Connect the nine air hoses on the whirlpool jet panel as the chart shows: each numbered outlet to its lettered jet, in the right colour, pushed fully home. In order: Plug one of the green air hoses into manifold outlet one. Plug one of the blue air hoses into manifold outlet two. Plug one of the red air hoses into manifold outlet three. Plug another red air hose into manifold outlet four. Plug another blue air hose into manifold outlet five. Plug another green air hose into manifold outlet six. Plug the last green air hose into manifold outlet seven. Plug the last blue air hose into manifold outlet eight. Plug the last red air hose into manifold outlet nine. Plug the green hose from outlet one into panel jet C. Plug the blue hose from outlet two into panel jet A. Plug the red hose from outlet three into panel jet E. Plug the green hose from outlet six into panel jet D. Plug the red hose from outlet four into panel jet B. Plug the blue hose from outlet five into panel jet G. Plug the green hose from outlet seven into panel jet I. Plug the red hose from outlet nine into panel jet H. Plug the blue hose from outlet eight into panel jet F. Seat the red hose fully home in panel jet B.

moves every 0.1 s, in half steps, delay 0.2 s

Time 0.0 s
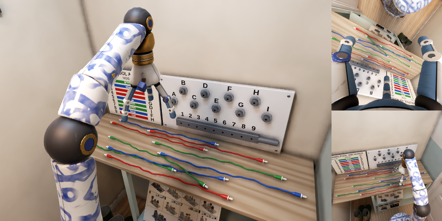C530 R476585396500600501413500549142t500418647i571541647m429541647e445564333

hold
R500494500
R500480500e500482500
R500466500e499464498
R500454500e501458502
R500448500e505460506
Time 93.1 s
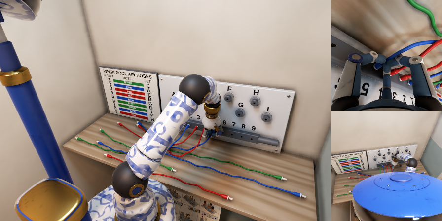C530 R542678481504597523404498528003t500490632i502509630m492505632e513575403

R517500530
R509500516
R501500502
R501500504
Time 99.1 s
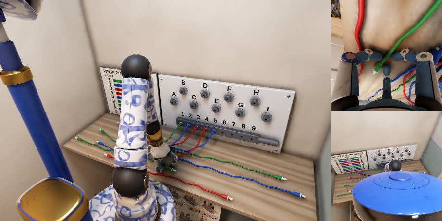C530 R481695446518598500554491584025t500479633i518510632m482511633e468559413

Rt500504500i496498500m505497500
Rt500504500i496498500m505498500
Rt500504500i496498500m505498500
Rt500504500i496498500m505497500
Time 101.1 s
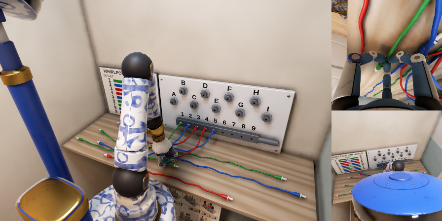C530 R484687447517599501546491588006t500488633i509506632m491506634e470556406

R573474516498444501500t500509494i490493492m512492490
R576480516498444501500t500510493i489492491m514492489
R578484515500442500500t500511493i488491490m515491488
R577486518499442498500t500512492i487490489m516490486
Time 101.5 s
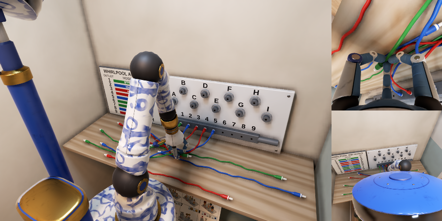C530 R498680449515599505513493599006t500488633i509507632m491505634e479553398

R577488518500442497500
R577490518502444496500
R580492518502444496500
R577494521502444496500
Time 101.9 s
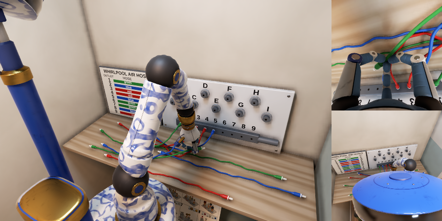C530 R515677453512599510470494595006t500488633i508507632m491505634e490556394

R576498523501442494500m516491486
R576500526502442493500i487490489
R571506530502444493500
R564510533504446492500
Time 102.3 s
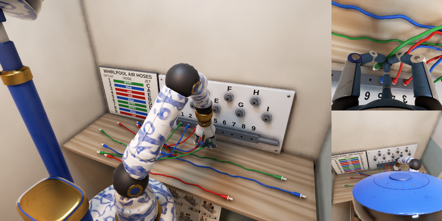C530 R535675459509598516428495569006t500488633i508507632m491505634e503561391

R544512530504460495500
R524510522502476496500
R509506513t500511493i489491491m514492488
Rt500507495i493493494m510495492
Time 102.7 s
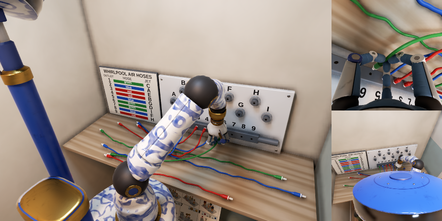C530 R547678465506598520409498541005t500488633i508507632m491505634e516571389

R499500498502500499500t500506497i495494496m508495494
Rt500506496
hold
hold
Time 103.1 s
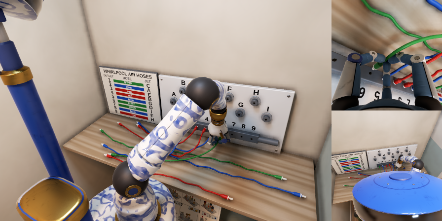C530 R547678466507597521408498538006t500488633i508508632m492505634e517572390

R503498508502496499500
R508496514503494498500
R509496516503494498500
R509496513503494498500
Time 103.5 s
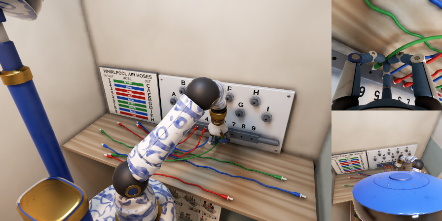C530 R548678467507597522407499536006t500488633i508508633m492505634e517573390

R506498508503496498500
hold
hold
hold
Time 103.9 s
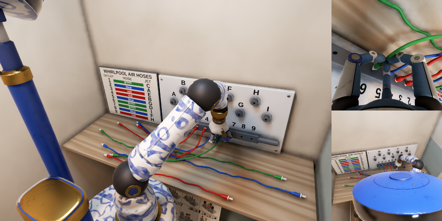C530 R549677470508597525406499533006t500488633i508508633m492505634e518574390

R502498503501500502500
R506498508
R505500511
R505500511
Rt500507496i494493495m509495493
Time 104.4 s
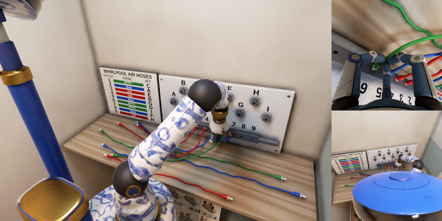C530 R550677471508596525406499533006t500488633i508508633m492505634e519574391

Rt500508495i492493494m510494492
Rt500509494i491492492m512493490
Rt500510493i489491491m513492489
R503500508t500513491i486489487m516490485
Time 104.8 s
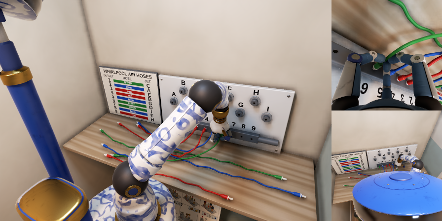C530 R551677471507596525406499534005t500488633i508508632m492505634e519575391

R508500514t500519485i480485479m523487476
R512500523t500520484i478484477m525486474
R517500530
R520500535
R519500536
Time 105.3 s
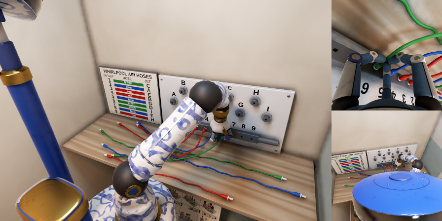C530 R552677473507597525406498534004t500489632i507508631m492505633e520577393

R519498536
R519500533i482483479
R517500530t500518486
R509500516
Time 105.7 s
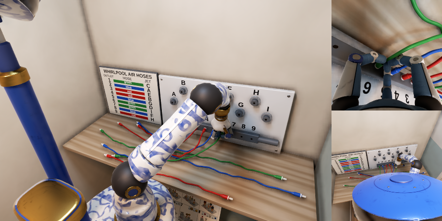C530 R553677476507597524406498534002t500490631i503509630m493506632e521579395

R501500502e502496489
R501500502
hold
hold
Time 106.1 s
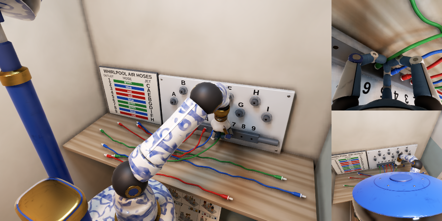C530 R553678475508596525406499534002t500490631i503509630m493505632e521578393

Ri483484480m523485476
Rt500511491i489488487m516489484
Rt500499498i502496497m502498495
Rt500490501i513502502m490504500
Rt500489502i516503503m488506501
Rt500489502i515502503m487506503
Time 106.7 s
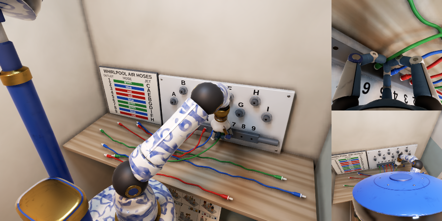C530 R552678474507596525406499533003t500489631i503509630m493505631e521578393

R500500500t500496500
Ri503500500
Rm496501501
Rt500501500i499499500m496500501
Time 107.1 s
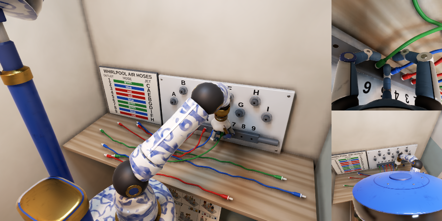C530 R553677476508596525406499533026t500478633i518511633m484510632e521578393

Ri499499500
Ri499499500m496500502
Ri499499500
R500498500i499499500
R500486493
R501472482498506501500i499499499
R512454459498522504500m500499500
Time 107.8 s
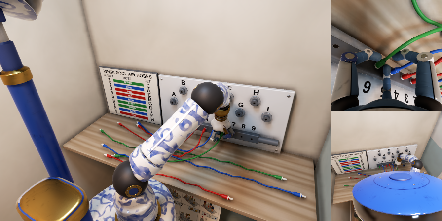C530 R553677475508596526406499533027t500479632i519511633m481511633e521578393

R528444443498540507500m502499499
R543448434497550510500m503500499
R559456428495556511500m502500499
R569464428497558510500
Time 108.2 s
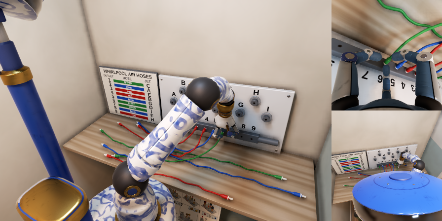C530 R557667465510597523415496553027t500479632i518510632m480510633e517571387

R574470429498560507500
R574478429496558505500
R579482428496558505500
R577490429498560504500
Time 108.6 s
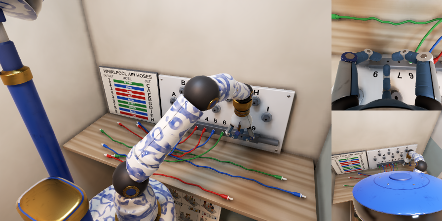C530 R572659449512598516447492585026t500479632i518510632m481511633e515568382

R578500431500560503500
R573518434498558501500
R570536439498558501500
R551558455500558500500i500501500
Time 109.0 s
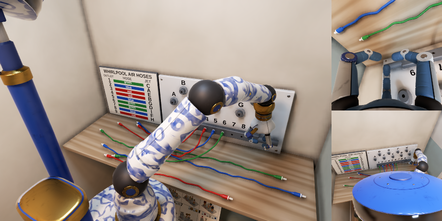C530 R590658433514599510490491599026t500479632i518510632m481511633e518571381

R532572472500558497500e525532514
R515562487499550496500
R505542496500538497500
R500520500500520497500
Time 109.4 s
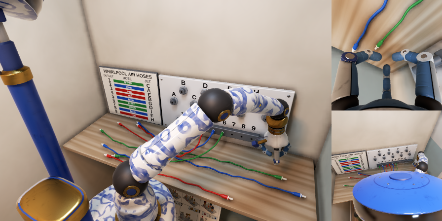C530 R599669424516599504529491595026t500479632i518511632m481511633e524578382

R498506501499506498500
hold
hold
R499514498
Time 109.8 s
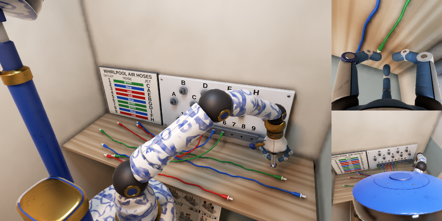C530 R600675424518598501546491588026t500479632i518511632m481511633e525580385

R497530500
R496548501
R496562501
R497564500
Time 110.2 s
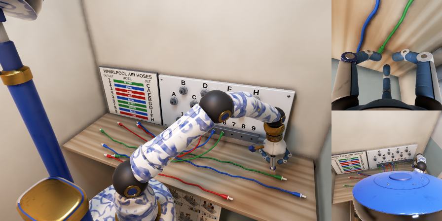C530 R600678424518598501546491588026t500479632i518511632m481511633e526581386

R497556500
R497538500
R500522500
R500510500
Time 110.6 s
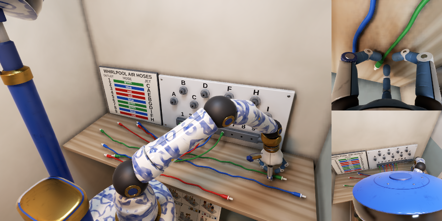C530 R599692424517598501546491588026t500479632i518511632m481511633e529587388

hold
Rt500500501i500500501
Rt500502501i499499501m502499500
Rt500504501i497498501m504498500
Rt500504500i496497500m504498500
Rt500504500i496497500m504498500
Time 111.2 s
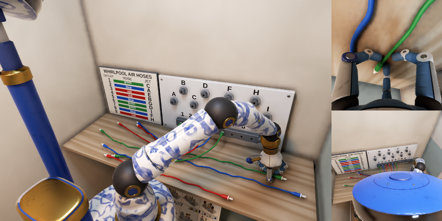C530 R599695424518598501546491588024t500480632i517511632m482510633e530588388

Rt500504500i496497500m504497500
Ri496498500m504497500
Rt500503501i496498501m504497500
Rt500504500i496497500m505497499
